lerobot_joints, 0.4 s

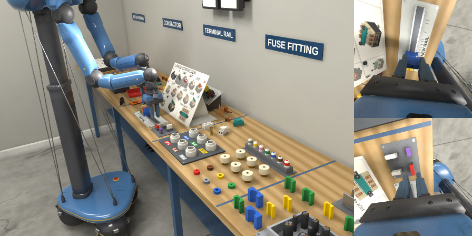R joints 12 13 87 0 -100 -131, 507 -308 949, 0 0 -100, -88 -48 0, 20. L joints -43 23 81 0 -103 161, 440 -115 991, 0 0 -100, -88 -48 0, 31. Torso joints 833. Base. Camera 777 -1987 1623, -8 92 -38, 99 6 -8
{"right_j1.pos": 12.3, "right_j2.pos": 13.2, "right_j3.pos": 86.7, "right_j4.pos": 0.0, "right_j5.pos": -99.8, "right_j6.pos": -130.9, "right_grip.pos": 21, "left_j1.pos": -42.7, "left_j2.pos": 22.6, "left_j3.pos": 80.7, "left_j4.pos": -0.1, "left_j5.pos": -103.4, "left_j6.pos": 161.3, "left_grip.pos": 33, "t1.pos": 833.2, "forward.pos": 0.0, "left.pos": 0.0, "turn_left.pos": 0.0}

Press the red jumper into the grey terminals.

{"right_j1.pos": 12.1, "right_j2.pos": 13.0, "right_j3.pos": 87.1, "right_j4.pos": -0.2, "right_j5.pos": -100.0, "right_j6.pos": -130.8, "right_grip.pos": 21, "left_j1.pos": -42.6, "left_j2.pos": 22.4, "left_j3.pos": 81.2, "left_j4.pos": -0.1, "left_j5.pos": -103.6, "left_j6.pos": 161.2, "left_grip.pos": 0, "t1.pos": 833.2, "forward.pos": 1.3, "left.pos": -1.6, "turn_left.pos": 0.2}
